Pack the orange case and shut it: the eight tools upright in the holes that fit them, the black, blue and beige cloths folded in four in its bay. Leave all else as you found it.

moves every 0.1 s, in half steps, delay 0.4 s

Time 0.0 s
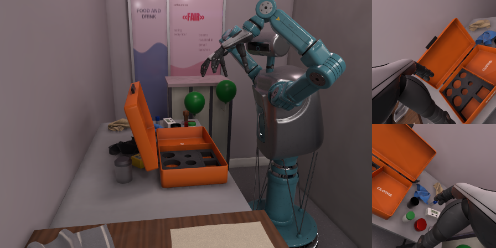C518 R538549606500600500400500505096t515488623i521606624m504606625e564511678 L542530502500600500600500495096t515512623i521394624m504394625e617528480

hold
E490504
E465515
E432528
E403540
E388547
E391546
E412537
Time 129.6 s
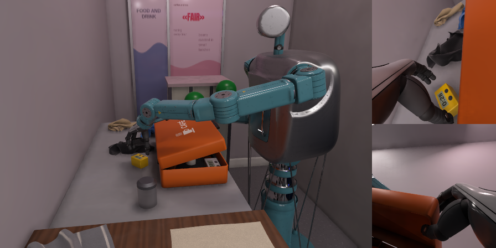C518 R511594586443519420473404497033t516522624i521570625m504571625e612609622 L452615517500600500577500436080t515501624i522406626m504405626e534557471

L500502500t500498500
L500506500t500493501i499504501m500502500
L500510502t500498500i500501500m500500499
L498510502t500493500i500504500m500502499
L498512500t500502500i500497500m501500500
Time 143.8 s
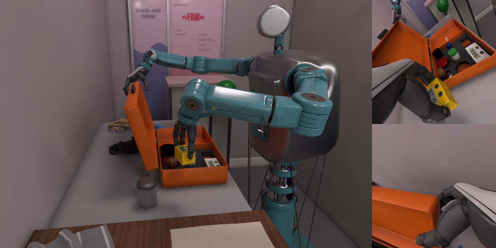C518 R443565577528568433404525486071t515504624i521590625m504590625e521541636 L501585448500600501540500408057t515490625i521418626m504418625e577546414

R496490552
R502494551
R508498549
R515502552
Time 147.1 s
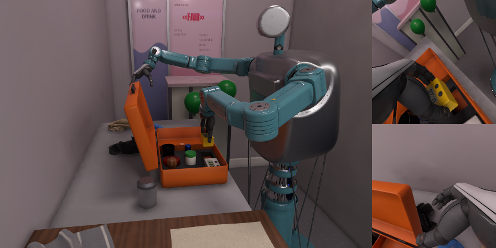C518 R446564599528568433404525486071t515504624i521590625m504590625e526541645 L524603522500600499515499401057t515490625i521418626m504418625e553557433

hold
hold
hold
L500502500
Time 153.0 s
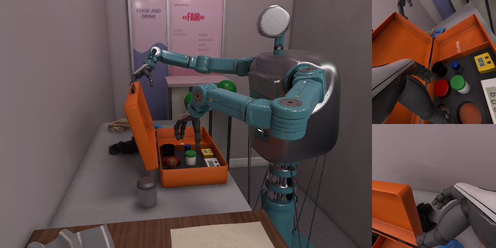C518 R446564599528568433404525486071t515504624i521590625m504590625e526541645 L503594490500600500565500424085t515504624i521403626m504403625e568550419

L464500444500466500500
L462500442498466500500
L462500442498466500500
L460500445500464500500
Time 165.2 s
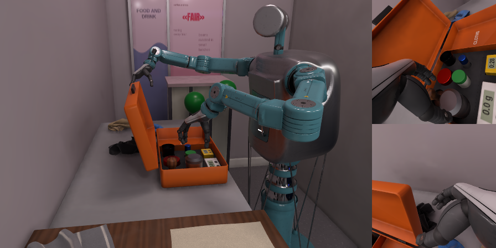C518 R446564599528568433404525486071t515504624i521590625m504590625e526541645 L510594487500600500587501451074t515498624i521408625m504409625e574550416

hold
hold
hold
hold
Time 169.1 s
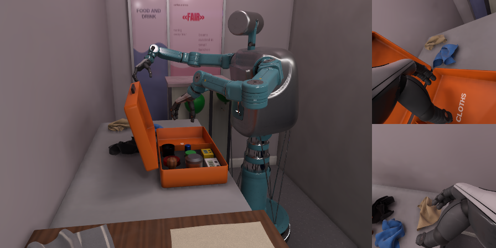C518 R435564675527568432404525486071t515504624i521590625m504590625e515541721 L499594563500600500587501450074t515498624i521408625m504409625e562550491

hold
hold
hold
hold
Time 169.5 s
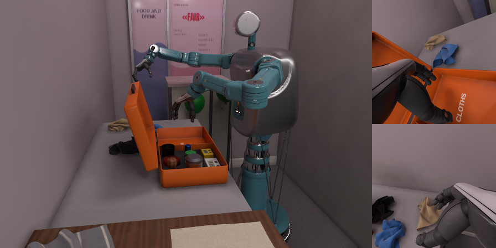C518 R435564675527568432404525486071t515504624i521590625m504590625e515541721 L499594563500600500587501450074t515498624i521408625m504409625e562550491

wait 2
R506506492504494504500t500504500i500496500m500497500
R512514482508488508500t500510500i500490500m500491500
R516522474512484512500t500513500i500487500m500488500
R518526468514480516500t500512500i500487500m500488500
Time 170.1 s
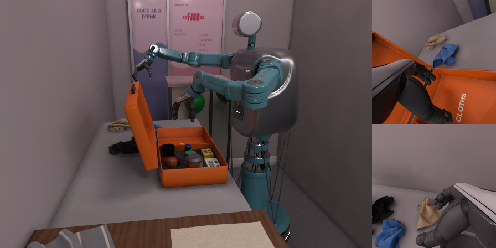C518 R435564675527568432404525486071t515504624i521590625m504590625e515541721 L499594563500600500587501450074t515498624i521408625m504409625e562550491

R522528464516478518500t500506500i501493500
R522530464516478518500i500498500m500500501
R522528464516478518500t500499500i500499500m500499500
R524530464518476518500t500503500i500497500m500496500
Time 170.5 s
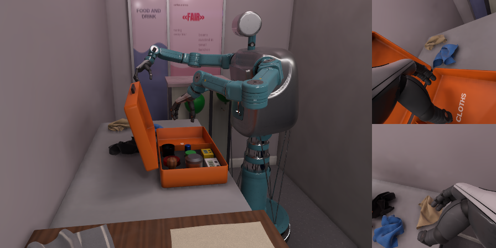C518 R438567672528573438404521480054t515512624i521581625m504582625e516542722 L499594563500600500587501450074t515498624i521408625m504409625e562550491

R524530462518476518500t500504500m500495500
R524530462516478516500t500501500i500501500m500501500
R524530462516478516500t500504500i500497500m500499500
R524530464516476518500t500501500i500499500
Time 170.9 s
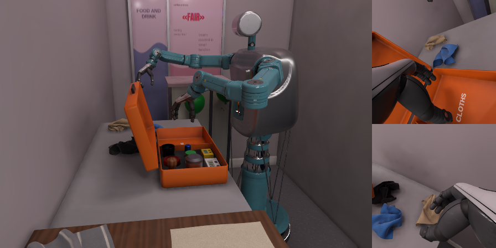C518 R442573665527584452406511467043t515518624i521575625m504577625e517545723 L499594563500600500587501450074t515498624i521408625m504409625e562550491

R524530464516476518500t500502500m500498500e498502498
R524532462516478518500t500506499i500496500m500497500e496500496
R524530462516478518500t500501500i500499500m500499500
R526530462518476518500t500499500i500501500
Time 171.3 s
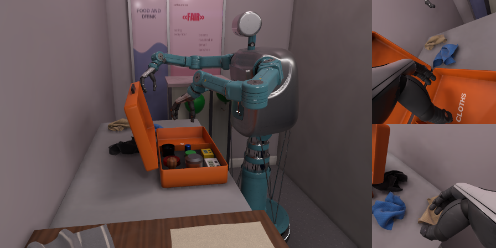C518 R447580657522592468412505452038t515520624i521573625m504574625e517547723 L499594563500600500587501450074t515498624i521408625m504409625e562550491

R526532464518476516500
R524534462516478516500
R522538458514480516500
R522546456512484512500
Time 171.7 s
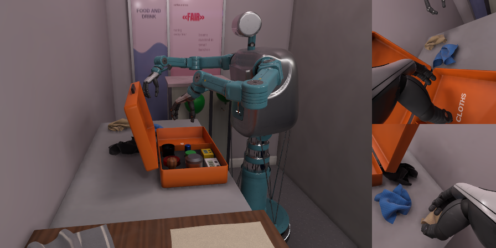C518 R452587650514598483422500438030t516525624i521569625m504571625e517547722 L499595563500600500587501450074t515498624i521408625m504409625e562550491

R518556450506490506500
R516564444
R512566446
R512564450
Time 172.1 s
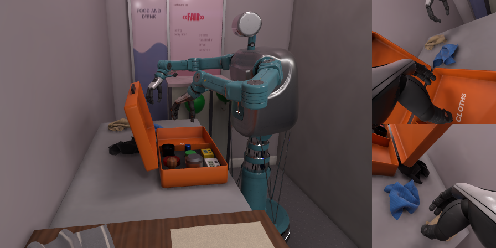C518 R457594642503600497433500426034t515522624i521571625m504571625e515550719 L499594563500600500587501450074t515498624i521408625m504409625e562550491

R510560462e492524470
R506552476500500502500
R502542486
R500534494
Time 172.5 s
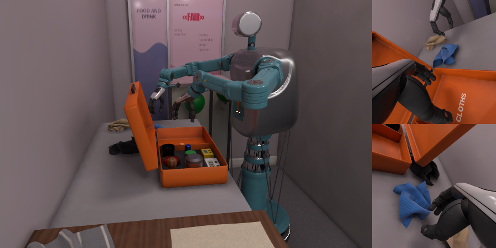C518 R460607631501600500436500423034t515522624i521571625m504571625e512556712 L499595563500600500587500450074t515498624i521408625m504409625e562550491

R502520496
hold
R500500500
hold
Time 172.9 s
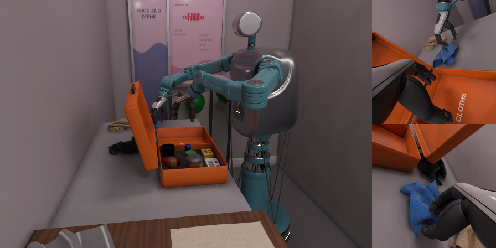C518 R461619625500600500436500423034t515522624i521571625m504571625e511561707 L499594563500600500587501450074t515498624i521408625m504409625e562550491

R500500502
R504504506
R508508510
R512512516
R514514518
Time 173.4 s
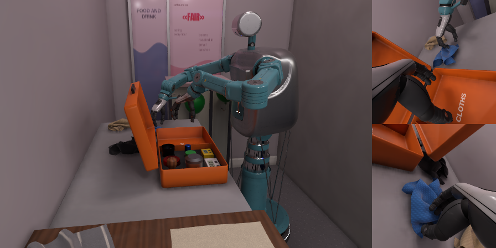C518 R461621624500600500436500423034t515522624i521571625m504571625e511562706 L499595563500600500587501450074t515498624i521408625m504409625e562550491

R514518518
R510520512
R500522502
R492518492
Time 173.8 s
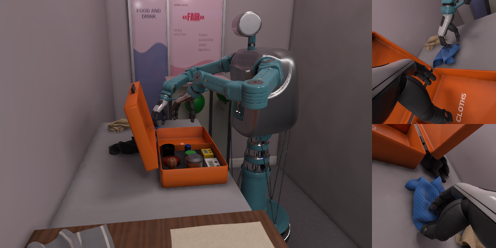C518 R463623627500600500436500423034t515522624i521571625m504571625e512563708 L499595563500600501587501450074t515498624i521408625m504409625e562550491

R490510486
R488506484
R488502486
R490502490
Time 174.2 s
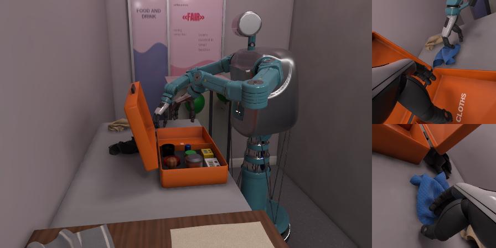C518 R464627629500600500436500423034t515522624i521571625m504571625e514565710 L499594563500600500587501450074t515498624i521408625m504409625e562550491

R496500494
hold
hold
R500502500
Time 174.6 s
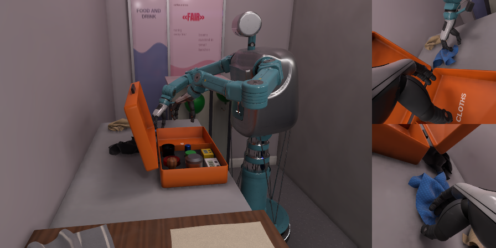C518 R462628626500600500436500423034t515522624i521571625m504571625e513566707 L499594563500600500587501450074t515498624i521408625m504409625e562550491

R500504500
R500506500
R500508500
R500508500
Rm500501501
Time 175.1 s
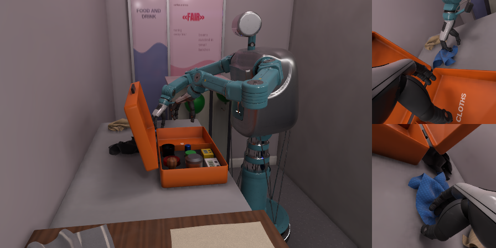C518 R462629625500600500436500423034t515522624i521571625m504571625e512566706 L499594563500600500587501450074t515498624i521408625m504409625e562550491

hold
R502508502
Rm500502501
hold
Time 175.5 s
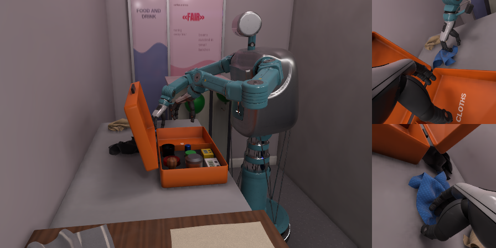C518 R462629625499600500436499423033t515522624i521571625m504570625e512566705 L499594563500600500587501450074t515498624i521408625m504409625e562550491

hold
Rt500504500i500496500m500497501
Rm500496501
Rt500504500i500496500
Rt500504500i500496500m500496500
R502506502i500496500m500496500
Rt500503500i500496500
Rt499503500i500496500m500497501
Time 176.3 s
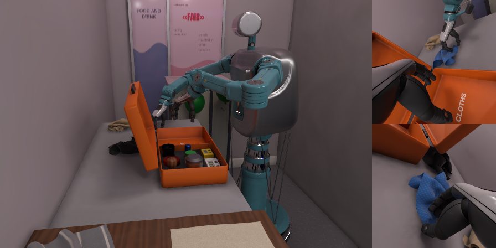C518 R462629625499600499436499423027t516525624i521568625m504567625e513566706 L499595563500600500587501450074t515498624i521408625m504409625e562550491

R500508502t499504500i500496500m500497501
Ri500496500m500497501
R502506502t500504500i500496500m500496501
Rt500504500i500496500m500497501
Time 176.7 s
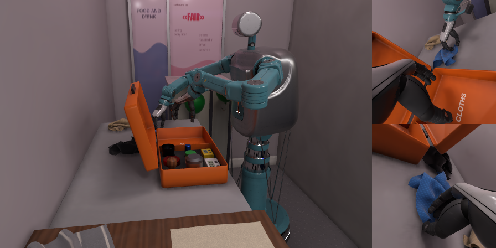C518 R462629625499600499436499423019t516529624i521563625m504563624e513566706 L499595563500600500587501450074t515498624i521408625m504409625e562550491

R502508502t500504500i500496500m500496501
Rt500504500i500495500m500496500
Rt500505500i500495500m500496501
R502506502t500505500i500495500m500496501
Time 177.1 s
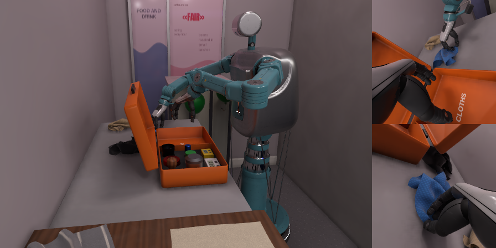C518 R462629625499600499436499423011t515533624i521559625m504558625e512566705 L499594563500600500587501450074t515498624i521408625m504409625e562550491

Rt500506500i500495500m500499501
R502508502t500508499i500494499m500502500
Rt501509497m500497499
Rt502522492i498486494m500492497
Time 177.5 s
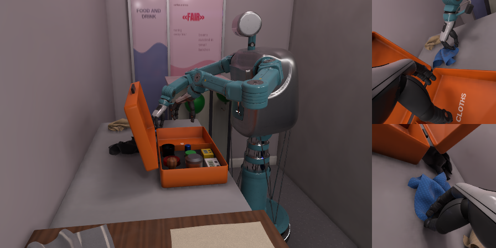C518 R461629625499600499436499423003t515535625i521554626m504553625e512566705 L499594563500600500587501450074t515498624i521408625m504409625e562550491

Rt504533485i497479490m501487495
Rt505536482i497477488m501488494
R500504502t505530485i498481490
Rt504529485m500491495
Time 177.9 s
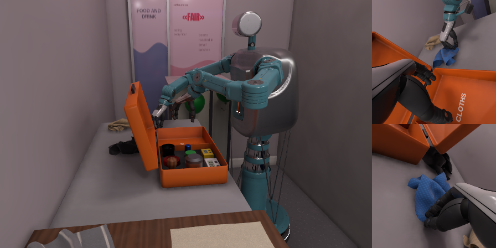C518 R462629625499600500436499423001t515536626i522552626m504553625e512566705 L499594563500600500587501450074t515498624i521408625m504409625e562550491

R500506502
hold
hold
hold
hold
